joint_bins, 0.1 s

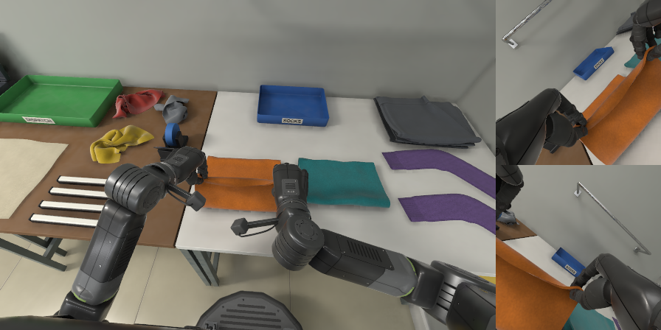R joints 29 28 -72 128 147 88 -111, 405 -52 944, 56 -2 -83, 82 4 56, 0, tips 15 37 125, 20 51 126, 9 52 127, -13 47 122, -28 49 109. L joints 3 18 -13 134 15 -77 8, 406 150 943, 26 -9 -96, -92 29 -28, 0, tips 15 -35 125, 21 -49 125, 5 -49 125, -13 -47 121, -28 -49 109. Torso joints 354. Base. Head 4 52. Camera 68 6 1438, 61 4 -79, 7 -100 0

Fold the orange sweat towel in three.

132 122 136 119 141 130 122 0 128 128 128 128 128 128 128 128 128 128 128 128 128 128 128 142 126 126 115 131 118 128 0 128 128 128 128 128 128 128 128 128 128 128 128 128 128 128 128 128 128 128 128 128
